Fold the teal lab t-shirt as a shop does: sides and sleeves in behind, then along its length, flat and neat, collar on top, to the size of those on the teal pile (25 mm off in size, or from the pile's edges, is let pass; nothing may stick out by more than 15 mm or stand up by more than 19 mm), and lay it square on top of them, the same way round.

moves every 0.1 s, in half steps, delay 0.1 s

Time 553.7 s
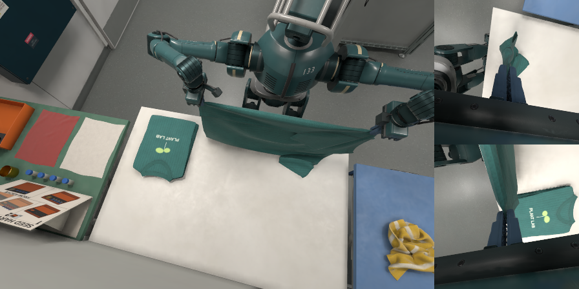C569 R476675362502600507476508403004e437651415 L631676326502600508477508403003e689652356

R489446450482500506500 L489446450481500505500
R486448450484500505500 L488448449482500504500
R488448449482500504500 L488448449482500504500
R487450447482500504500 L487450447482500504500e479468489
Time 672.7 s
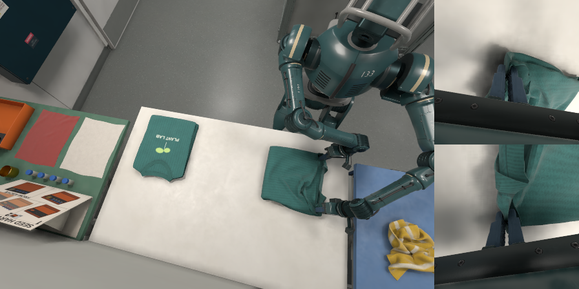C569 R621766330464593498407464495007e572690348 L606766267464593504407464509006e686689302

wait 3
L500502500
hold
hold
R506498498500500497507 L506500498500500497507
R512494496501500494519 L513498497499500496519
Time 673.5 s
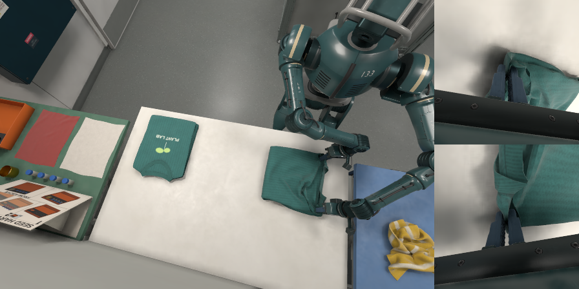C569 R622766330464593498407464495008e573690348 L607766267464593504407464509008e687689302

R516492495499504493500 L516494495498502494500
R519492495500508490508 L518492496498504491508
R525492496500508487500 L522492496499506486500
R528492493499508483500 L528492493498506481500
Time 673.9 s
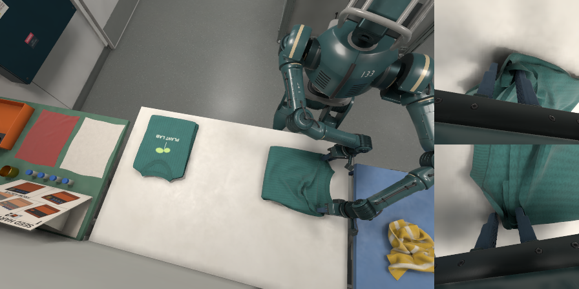C569 R626765329471596499404471498030e573690348 L611765266471596503405471511030e687687302

R532492493500510480500 L531490491497504480500
R534490491500510477500 L535490493498504478500
R532486493500510477500 L532486493498504478500
R528480493500510480506 L528480493497504480506
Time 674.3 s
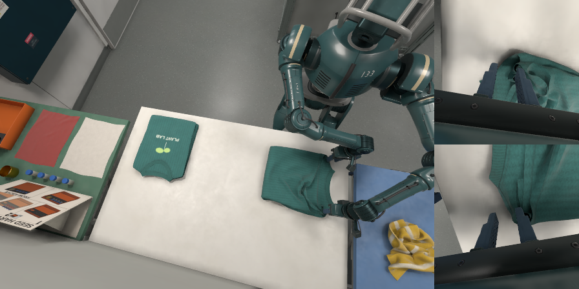C569 R633762328486599501401486505030e571691348 L618762264486599503402486515030e686683301

R516466498500510484500 L516466495498506484500
R504452499499508488511 L504454499499506488511
R485446504498510491500 L485444504498506491500e479464493
R469444506498512491510 L469442509498508491509
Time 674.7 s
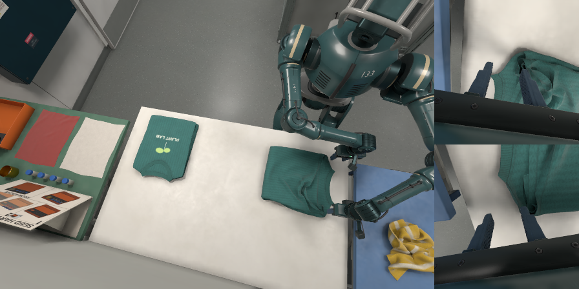C569 R635755327495600500401495511046e568689347 L620755264495600501402495518046e685680301

R457448510499512493500 L456448512498508491500
R453460511501512494500 L453460511499506493500
R455474510500510497500 L455472510
R458482508500508500500 L460482511
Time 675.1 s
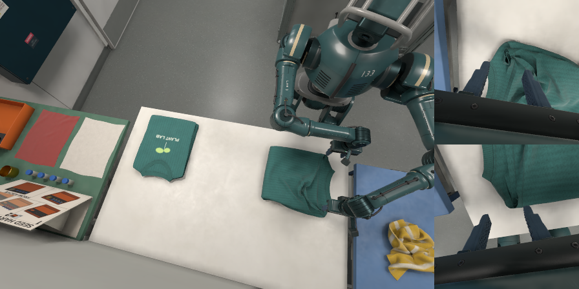C569 R625744330500600500402500521055e553684348 L610744266500600500403500523054e675673300

R475490507500506500500 L475492507
hold
R500500500
hold
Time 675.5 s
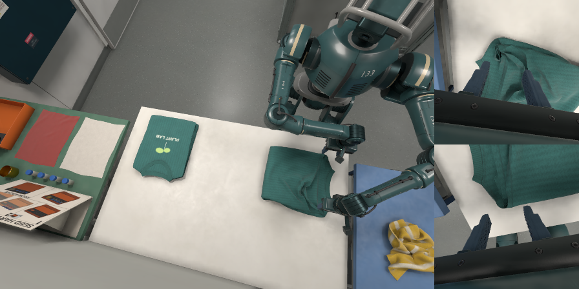C569 R622743330500600500403500524055e549683349 L607743267500600500403500523054e673673300

R500502500501500502505 L500500500500498500506
R500508500 L498504504500492500500
R500512500 L495508509500486500500
R499516498 L491512512500478500500
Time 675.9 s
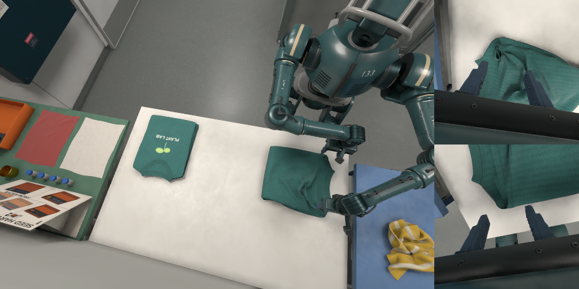C569 R622745330499600500403499524060e550684349 L606744268500600500402500518060e673673300

R499520498 L490514513500474500500
R498524497 L490516516500472500500
R499524498 L489516519500470500500e496498501
R499524498 L489516519500468500500
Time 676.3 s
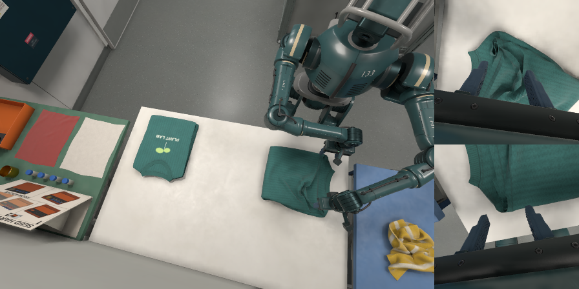C569 R621749330499600500403499524060e550686349 L604747271500600500400500498060e672674300

R497524500 L488514517500466500500
R497524500 L488518517500466500500
R498524497 L488516517500468500500
R499524498 L488514517500470500500
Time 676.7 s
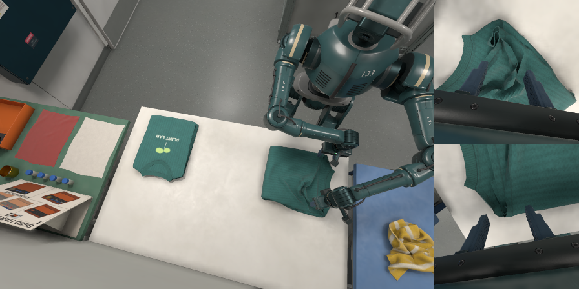C569 R621754330499600500403499524060e550688350 L602750274500600500403500476060e670675300

R499522498 L490514516500474500500
R499518498 L493512513500476500500
R499514498 L493510511500480500500
hold
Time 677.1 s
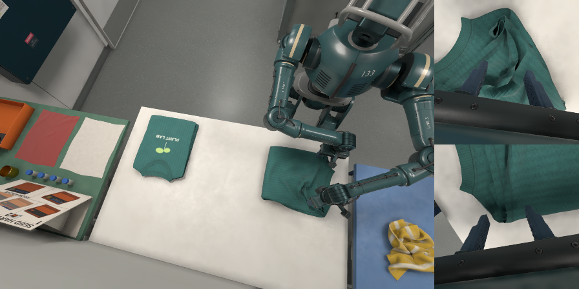C569 R621758329499600500403499524060e550690350 L600753278500600500409500458060e669677300

L500502503
R500500500
hold
L497500500500500500486
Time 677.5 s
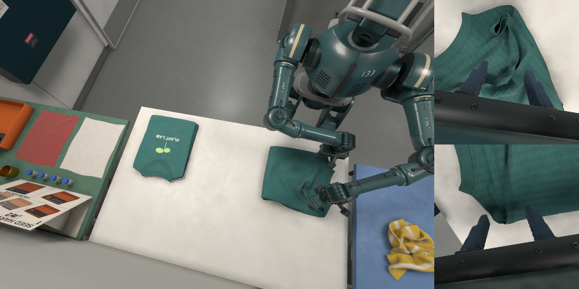C569 R621759329499600500403499524060e550691350 L600753278500600500410500456060e669677300

R500504500 L494504502500504500500
R500510500 L488510504500508500500
R500514500 L485516507500512500500
R500516500 L483520508500516500500
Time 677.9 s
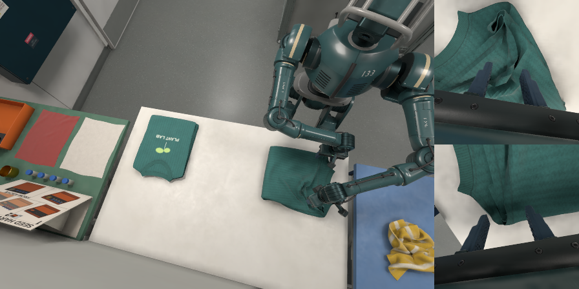C569 R621760329500600500403499524060e551691350 L598755279500600500409500459046e667678300

R500518500 L483524508500518500500
R500518500 L485528504500516500500
R500518500 L488528504500516500500e485510504
R500516500 L494528502500516500500e490508503
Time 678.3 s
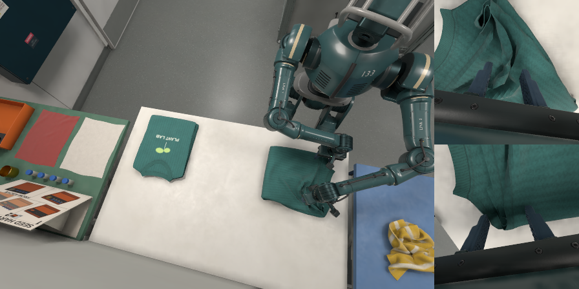C569 R621764329499600500403499524060e551694351 L594761280500600500404500472046e663682301

R500514500 L496524501498514501500
R500512500499500498497 L498522501500512500500
R500508500 L498514501
R500502500500500500500
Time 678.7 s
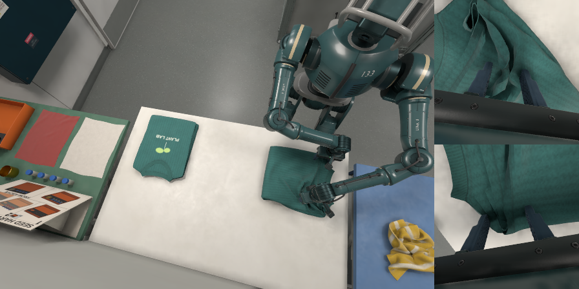C569 R621767330500600500403500524057e551695351 L594765281500600500402500480046e662683302

hold
hold
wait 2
R497502500500500500494 L502500499500500500495
R496504501500500500490 L502500499500500500490
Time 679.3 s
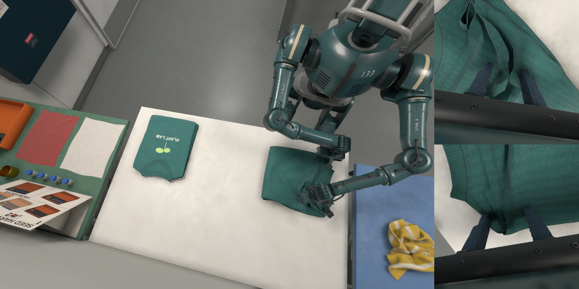C569 R621766329500600500403500524057e551695351 L594765281500600500402500480046e661684302

R493504501 L500500500500500500495
R491502502500500500490
R491500502
R494500502500500500495 L500500500500500500493
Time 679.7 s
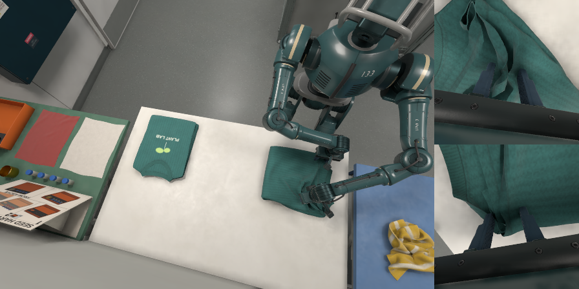C569 R619767330500600500403500524037e550695352 L594765280500600500402500480037e661684302

R494500502
R494500502500500500494 L500500500500500500487
R493500501
R493502501500500500494 L500500500500500500483
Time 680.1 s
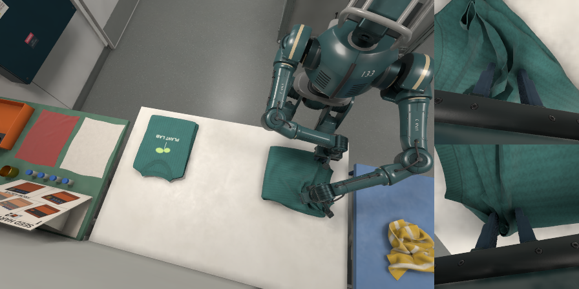C569 R618767330500600500403500524027e548695352 L594765281500600500402500480036e661684302

R491502502
R492500503500500500493 L500500500500500500490
R494500502
R494500502500500500495 L500500500500500500496
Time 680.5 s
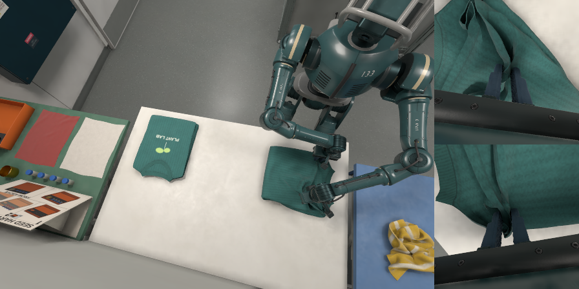C569 R616767331500600500403500524014e547695353 L594765281500600500402500480013e661684302

R493500501
R491500502500500500495 L500500500500500500495
hold
R496502501
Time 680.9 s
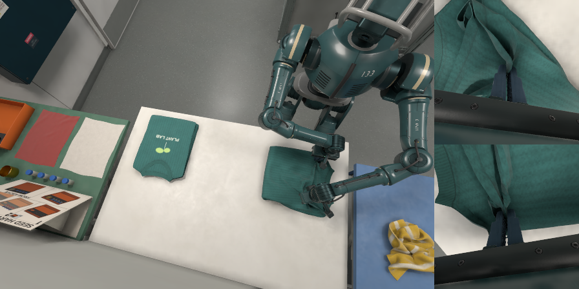C569 R615767331500600500403500523005e546695353 L594765281500600500402500480003e661684302

hold
R497500500
R498500501 L500500500500500500490
hold
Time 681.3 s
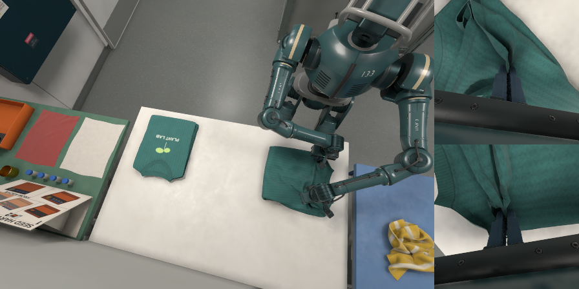C569 R614767331500600500403500524005e545695353 L594765281500600500402500480003e661684302

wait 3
R498492501 L500492497500504500500
R498482501500498500500 L499480493500508500500
R496472501 L498470491500512500500
R497468502500496500500 L498466491500512500500
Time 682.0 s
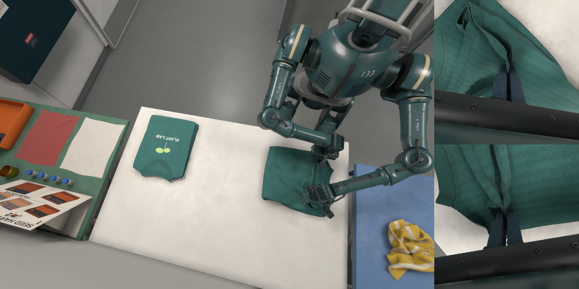C569 R614765331500600500403500523005e545694353 L594763280500600500401500483003e662683301

R494466502 L497466492500514500500
R495468504 L497468492500514500500
R497472502502498499500 L498470491500512500500
R497478502 L499474493500510500500
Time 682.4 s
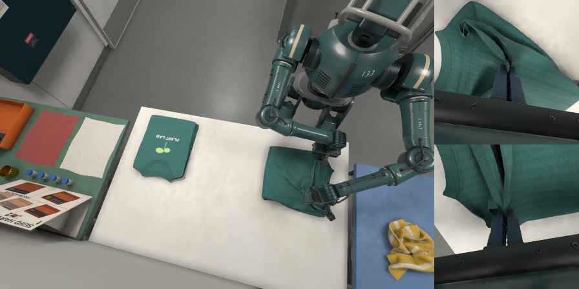C569 R613758332500600500402500521005e543690353 L593756278500600500400500493003e662680301

R498486501500498500500
L499496498
hold
L500500500
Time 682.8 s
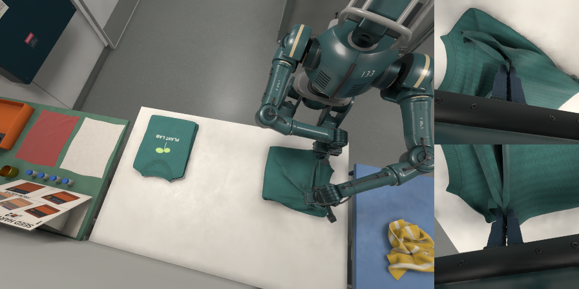C569 R613755332500600500402500520005e542689353 L593753277500600500400500497003e662678301

hold
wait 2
R494486502501500502500 L494486499500502503500
R487470505501500504500 L488472501498504504500
R481458505501500504500 L484462502499506506500e502478499
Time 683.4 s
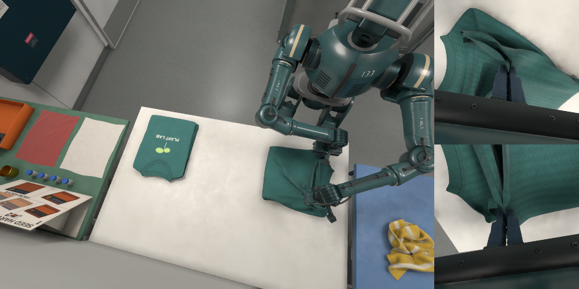C569 R612754332500600500402500520005e542688352 L593752277499600500400499497003e662678301

R478456507501500504500 L482460504499506506500e499478498
R476454508502500506500 L480458503498504507500e499476498
R475454510 L477458503498504507500
R472452509502500503500 L474456503496506508500
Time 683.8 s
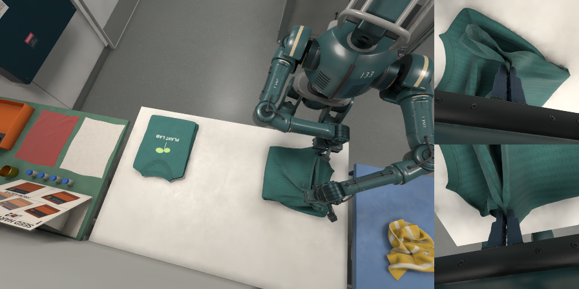C569 R608745334496600501402496520005e538683353 L589744278495600499400495501003e662673301

R466452511 L472458504495506507500
R463450511500500503500 L470456503495506507500
R461452512 L468458505497506505500
R461454512501500502500 L465458504495506504500
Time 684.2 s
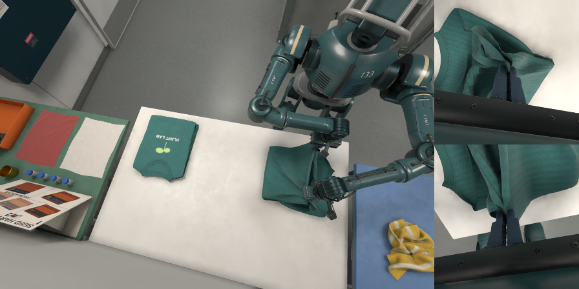C569 R600734336494600501402494520005e530675356 L582733278490599496401490506003e660669301

R459456512 L462460507492506503500
R456458512 L462462507492506503500
R453458514 L459464506491506502500
R448458515500500497500 L457464506491506502500
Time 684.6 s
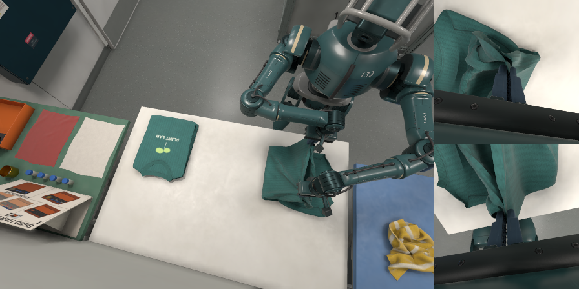C569 R591724339494600501402494520005e522670362 L575725280487599492401488510003e654665303

R445460515 L453466509490506503500e460474514
R444464516499500496500 L452468510490506503500
R447468516498500494500 L450474511490504500500
R445476515499500493500 L450480511491502502500
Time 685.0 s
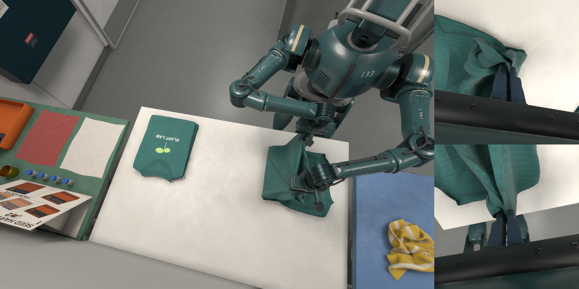C569 R580716342497600500402497520005e511668372 L565718282486598486402488515003e645661306

R449482512499500493500 L452484510491502502500
R450488511498500491500 L453488509493500501500
R452490510497500490500 L455490510494500499500
R453492511499500488500 L455492510494500499500
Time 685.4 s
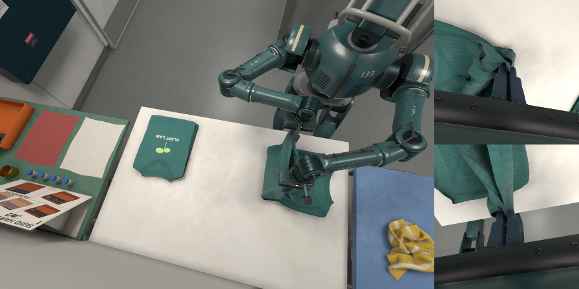C569 R570713344502600499402502520005e505668381 L556715283485597481402488516003e637660310

R457494510499500488500 L456494509494500499500
R462496510499500488500 L459496509494500499500
R465498507497500490500 L463498508494500499500
R478498504 L478500504496500498500
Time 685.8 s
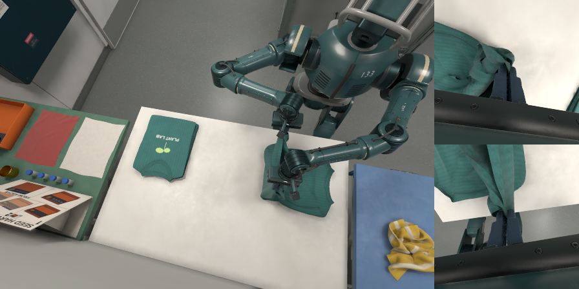C569 R561711347510599498403511520005e498670393 L547714286486597478402490516003e627661317

hold
R502500499500500500500
hold
hold
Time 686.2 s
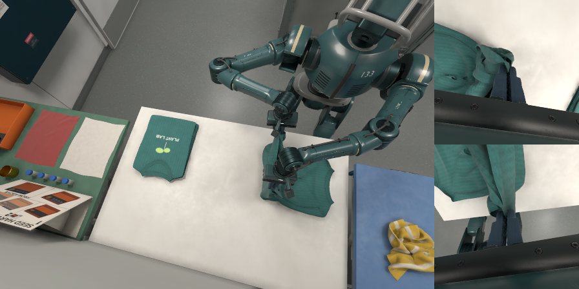C569 R558711347513599497403513520005e496671397 L544714286487596476402491516003e623662320

R500500503
hold
hold
hold
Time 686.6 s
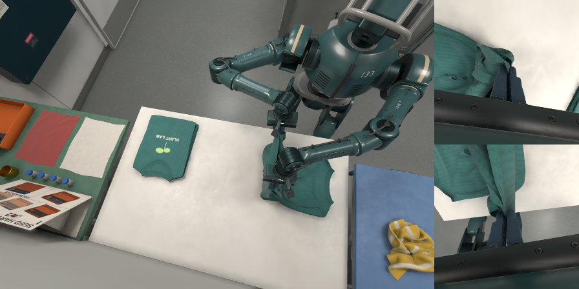C569 R558711347513599497403513520005e496671397 L544714286487596476402491516003e623662320

hold
hold
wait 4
R502500499
L502500499 B500499500
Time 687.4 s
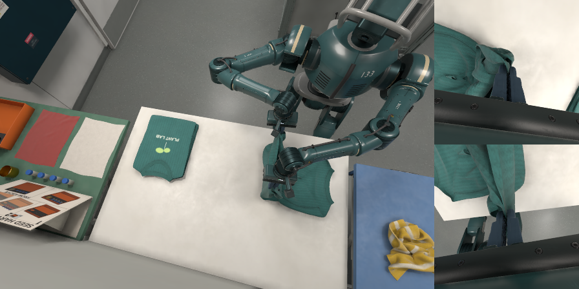C569 R558711347513599497403513520005e496671397 L544714286487596476402491516003e623661320

R503500500 L504500499
R506500501 L504500499 B501498500
R507500499 L504500499 B501497500
R509500498e500490497 L508500497 B501496500
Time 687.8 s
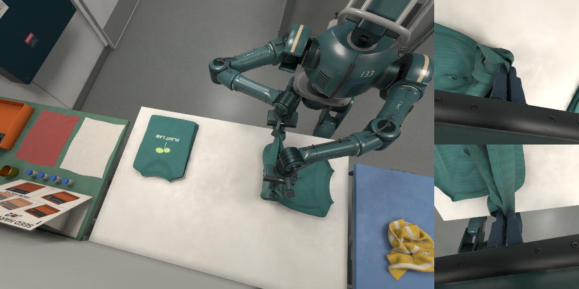C569 R559711347513599497403513520005e496671397 L544714286487596476402491516003e624661319

R507500499e502492496 L509500498e511492491 B501496500
R510498500 L510498500 B502495500
R512500499 L512498499 B502494500
R513502497 L513502497 B502494500
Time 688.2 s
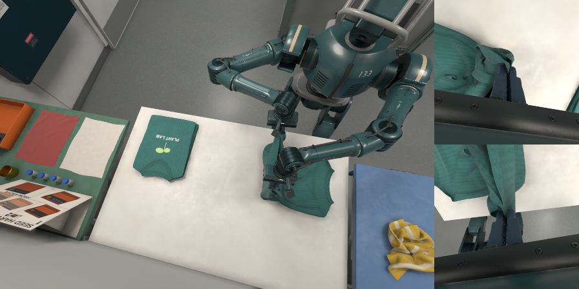C569 R559711347513599497403513520005e494670395 L544714286487596476402491516003e624660317

R514500499 L513500497 B502493500
R517498499 L516500498 B502492500
R517500499 L516500498 B502491500
R519500498 L518500496 B502491500
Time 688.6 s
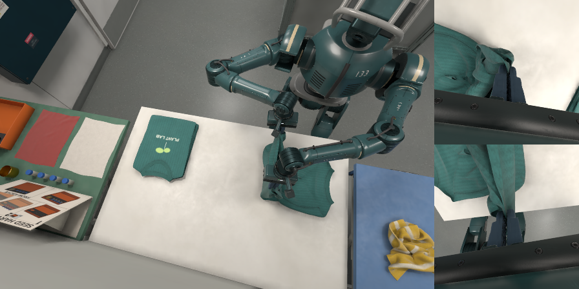C569 R559711347513599497403513520005e493670393 L544714286487596476402491516003e625660315

R520500497 L520500497 B503491500
R520498497 L523500497 B503490500
R523500497 L523500497 B503489500
R523500497 L522500496 B503489500
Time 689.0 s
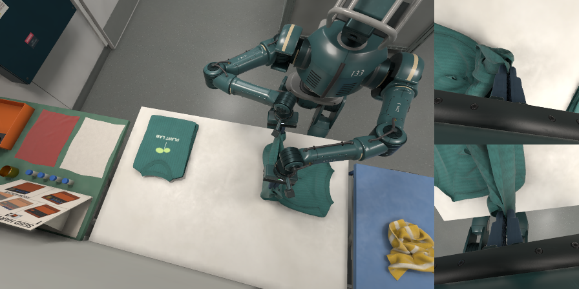C569 R558711347513599497403513520005e490669389 L544714286487596476402491516003e625659312

R524500499 L523498497 B503489500
R526500497 L525500496 B504488500
R528500496 L528500496 B504487500
R528500496 L528500496 B504486500
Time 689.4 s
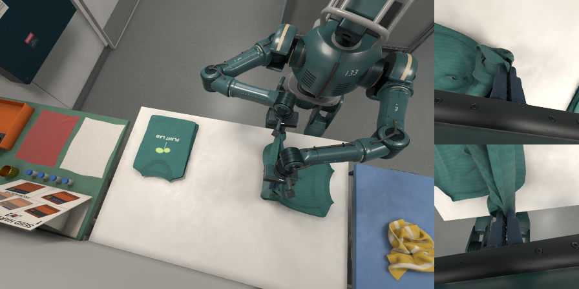C569 R559711347513599497403513520005e487669385 L544714286487596476402491516003e626658310

R529500498 L529500495e527490489 B504486500
R530500497 L529500495 B504486500
R530500497502500499500 L529500495 B504486500
R530500497 L532500495 B504485500
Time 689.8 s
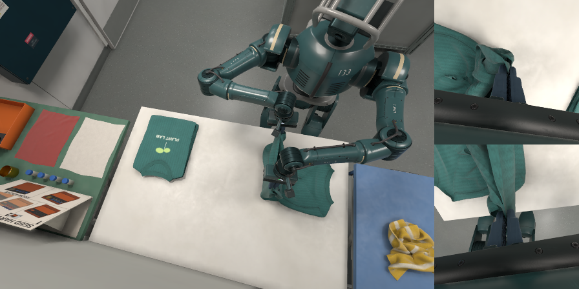C569 R559711347513599496403513520005e485669381 L544714286487596476402491516003e626657309

R533500497 L532500495 B504484500
R533500497 L530500497 B504484500
R533500497 L532500495 B505484500
R533500497 L535500496 B505484500
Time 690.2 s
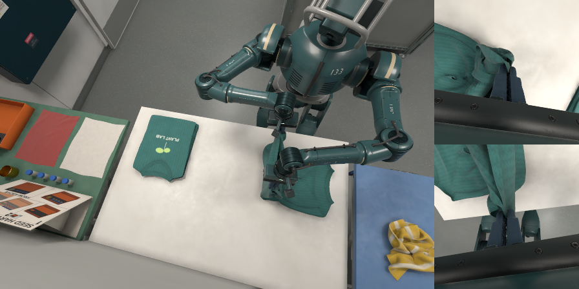C569 R559711347513599497403513520005e483668376 L544714286487596476402491516003e626656308

R535500496 L536500494 B505484500
R535498496 L533500494 B505484500
R535498496 L535500496 B505483500
R535500496 L535500496e533492497 B504483500
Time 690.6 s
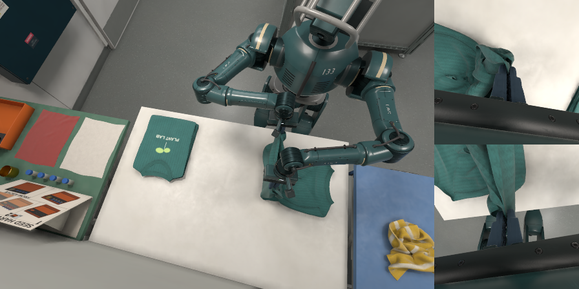C569 R559711347513599497403513520005e481667371 L544714286487596476402491516003e626656307

R535500496 L535500496 B504483500
R536500497 L535500496 B505483500
R538500496 L536500494 B505482500
R536500494 L535500493 B505482500
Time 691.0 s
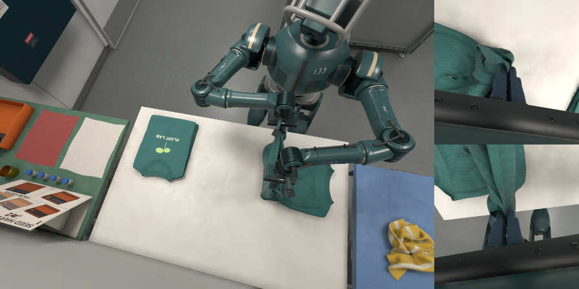C569 R559711347513599497403513520005e480667368 L544714287487596476402491516003e626655307

R536500497 L535500496 B505483500
R538500496 L538498496 B505483500
R538500496 L536500494 B505483500
R536500497 L536500494 B505482500
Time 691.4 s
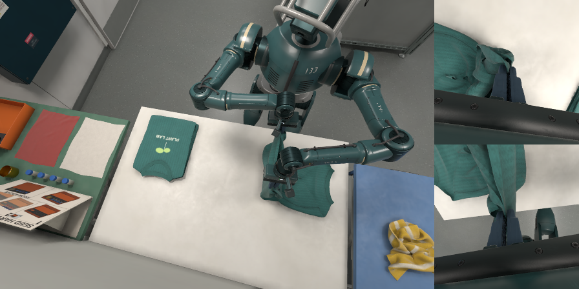C569 R559711347513599497403513520005e479666363 L545714286487596476402491516003e626656308

R536500497 L535500496 B505482500
R535500496 L535500496 B505483500
R535500496 L535500496e531496504 B505483500
R535500496 L535500493e532494505 B505483500
